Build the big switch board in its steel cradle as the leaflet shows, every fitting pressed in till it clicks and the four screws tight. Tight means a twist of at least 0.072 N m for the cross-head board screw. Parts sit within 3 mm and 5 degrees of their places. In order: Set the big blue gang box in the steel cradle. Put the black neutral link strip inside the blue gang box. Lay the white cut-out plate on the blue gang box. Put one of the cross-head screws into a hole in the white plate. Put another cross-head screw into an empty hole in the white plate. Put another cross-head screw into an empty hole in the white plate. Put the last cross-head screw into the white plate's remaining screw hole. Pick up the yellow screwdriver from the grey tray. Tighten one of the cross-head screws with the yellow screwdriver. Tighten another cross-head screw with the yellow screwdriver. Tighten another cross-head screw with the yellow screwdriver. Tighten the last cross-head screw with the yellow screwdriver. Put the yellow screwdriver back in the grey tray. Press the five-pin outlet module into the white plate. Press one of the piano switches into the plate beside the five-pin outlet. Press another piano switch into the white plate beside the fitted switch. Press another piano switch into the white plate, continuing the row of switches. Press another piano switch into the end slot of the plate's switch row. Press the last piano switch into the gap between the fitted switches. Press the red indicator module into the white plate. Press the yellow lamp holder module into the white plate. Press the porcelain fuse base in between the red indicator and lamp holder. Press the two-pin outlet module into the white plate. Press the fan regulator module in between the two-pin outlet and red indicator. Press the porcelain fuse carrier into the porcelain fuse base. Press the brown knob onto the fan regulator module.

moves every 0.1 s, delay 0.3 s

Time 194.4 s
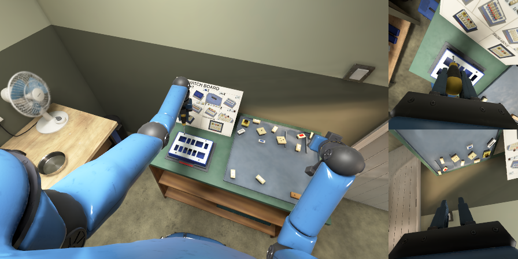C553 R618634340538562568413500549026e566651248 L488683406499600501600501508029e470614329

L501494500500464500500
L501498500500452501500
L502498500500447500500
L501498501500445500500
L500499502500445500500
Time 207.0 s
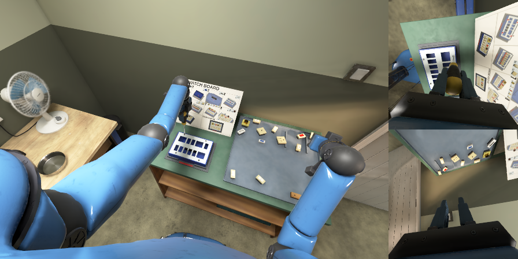C554 R618634339538562568413500549026e566651248 L488682405500600500550500586029e469615328

L500499501500450500500
L500502501500469500500
L500505500
L500505499
L500504500500503500500
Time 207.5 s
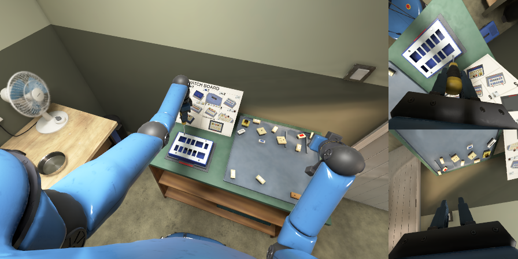C554 R618634339538562568413500549026e566651248 L488682406500600500454500589029e470613329

L500504500500521499500
L501503499500540499500
L501503499500547499500
L501503498500545500500
L501503499500529499500
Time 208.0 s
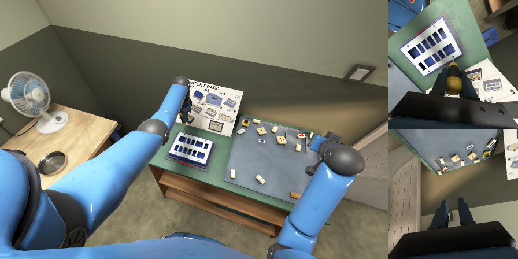C553 R618634340538562568413500549026e566651248 L488684406500600500458500591029e470611330

L500503499500511499500
hold
hold
L501503499500522499500
L501503498500541499500
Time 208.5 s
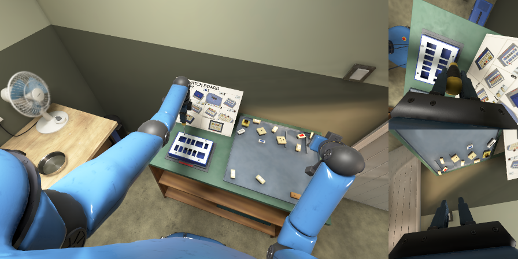C553 R618634339538562568413500549026e566651248 L488684406499600500518500598029e470613329

L501503498500530500500
L501503499500511499500
hold
hold
L500503499500523499500
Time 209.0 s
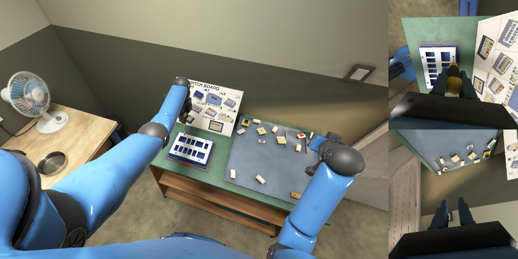C553 R618634339538562568413500549026e566651248 L488684405499600500553500585029e470614328

L500503499500541499500
L500503499499530499500
L500503499500512500500
hold
hold
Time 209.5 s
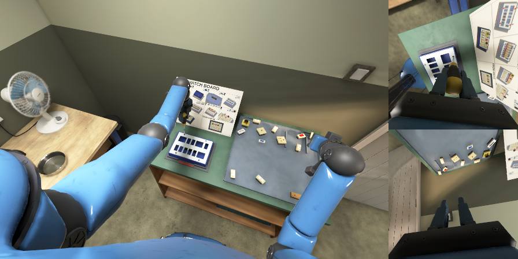C553 R618634340538562568413500549026e566651248 L488684405500600501577500564029e469614328

L500502499499496499500
L501500500499492499500
L501495499500493499500
L501489499500494500500
L500486499500482500500
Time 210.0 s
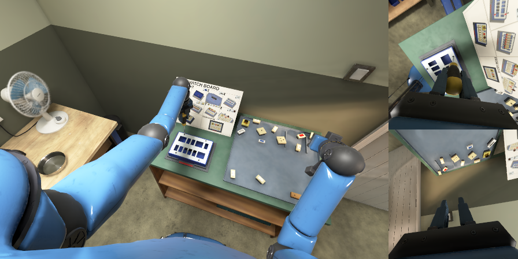C553 R618634339538562568413500549026e566651248 L488684405500600501581500558029e469615328

L500487498500467500500
L498490494500456500500
L496493491500451500500
L495497489500449500500
L494499488500449499500
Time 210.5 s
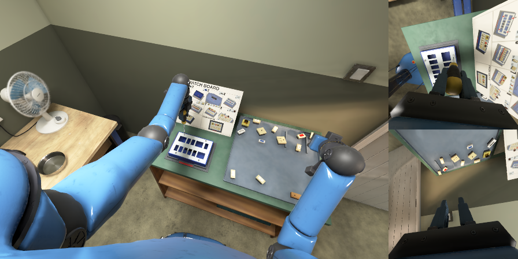C554 R618634339538562568413500549026e566651248 L488679405500600500558500581029e469616327

L494500487499449499500
L494500486499449500500
L494499486500448500500
L494500487500448500500
L494500487499449500500
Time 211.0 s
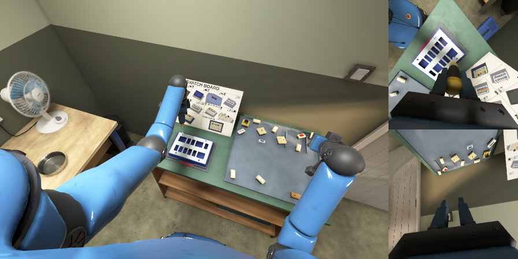C554 R618634339538562568413500549026e566651248 L485677399500600500466500594029e467624321

L493500486499449500500
L493499486500449500500
L493500485500449500500
L494500485500448500500
L494499485500448500500
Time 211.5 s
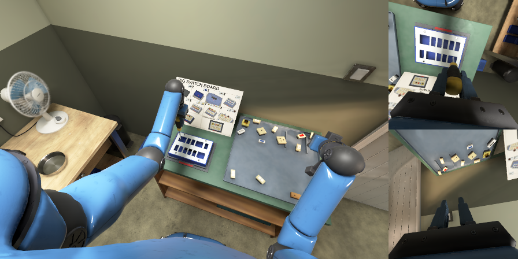C554 R618634339538562568413500549026e566651248 L482677391500600500403500523029e465630314

L494499485500449500500
L494500484500449500500
L494500484500449500500
L495500484499449500500
L495500485499449500500
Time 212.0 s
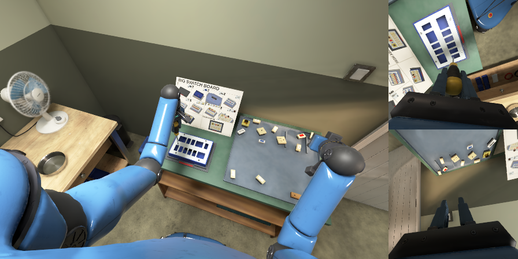C554 R618634339538562568413500549026e566651248 L478677383500600500427500431029e463637307

L495500486500452500500
L497502489500463500500
L499503494500476500500
L500502498500488500500
L500500500
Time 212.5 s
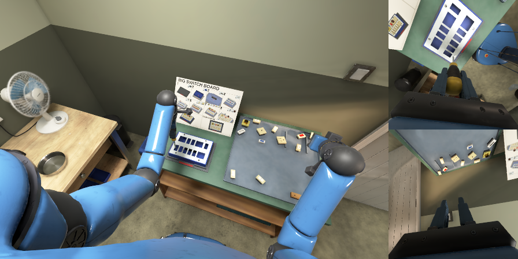C554 R618634339538562568413500549026e566651248 L475677375500600500515500401029e461641299

hold
hold
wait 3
L500501500500506500500
L499503499500513500500
L499505499500515500500
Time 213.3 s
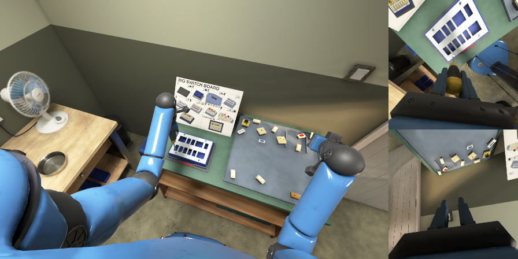C554 R618634339538562568413500549026e566651248 L475678373500600500537500407029e460642298

L499505499500515500500
L499504499500515500500
L499504499500514500500
L500505499500508500500
L500506500
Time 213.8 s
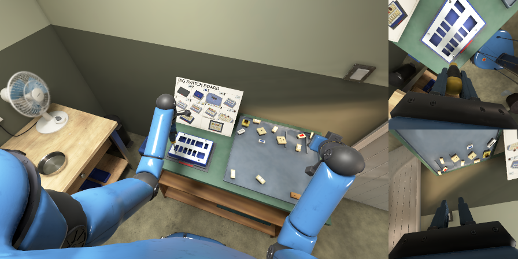C554 R618634339538562568413500549026e566651248 L475680373500600500516500401029e460642297

L500505500500501500500
L500505500500504500500
L500506501500523500500
L500506502500544500500
L500506502500554500500
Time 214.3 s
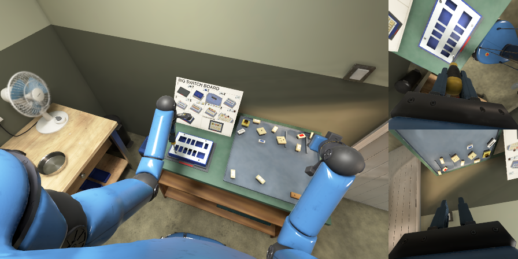C553 R618634340538562568413500549026e566651248 L475682373500600500503500400029e460643297

L501506502500556500500
L501506502500556500500
L501506502499555500500
L502506501499555500500
L502506501500556500500
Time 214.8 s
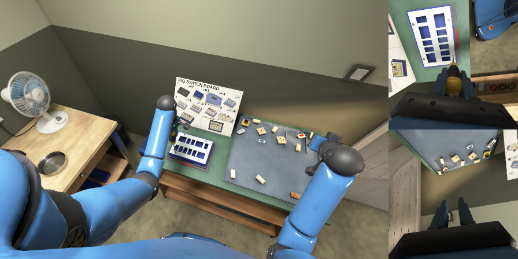C553 R618634340538562568413500549026e566651248 L475682374500600500432500427029e460642298

L502506500500556499500
L502506500499556500500
L503506499500555500500
L502506498500556500500
L502506498500556500500
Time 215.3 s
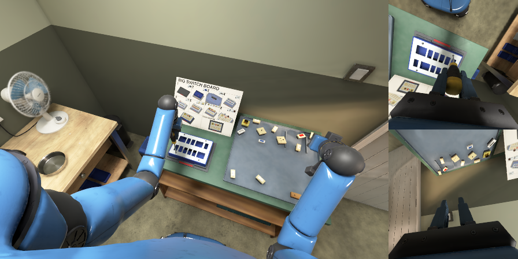C553 R618634340538562568413500549026e566651248 L476682375500600500403500524029e460642299

L501506498499555500500
L501506498499555500500
L500506497499556500500
L499506497500556500500
L499506497500556500500
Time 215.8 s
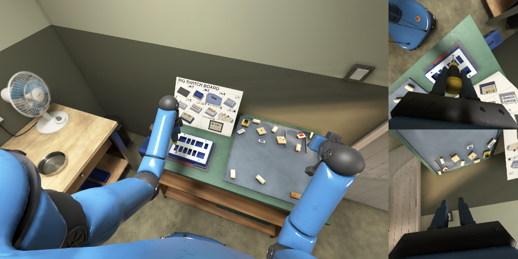C553 R618634340538562568413500549026e566651248 L477682374500600500473499596029e461642298

L499506498500556500500
L498506498500555500500
L497506498500555500500
L498506499500552500500
L499506500499533500500
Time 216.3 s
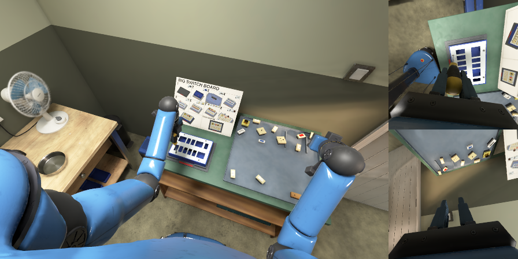C553 R618634340538562568413500549026e566651248 L477682373500600500572500570029e461643297

hold
L500506499500502500500
hold
hold
L500499500500495500500
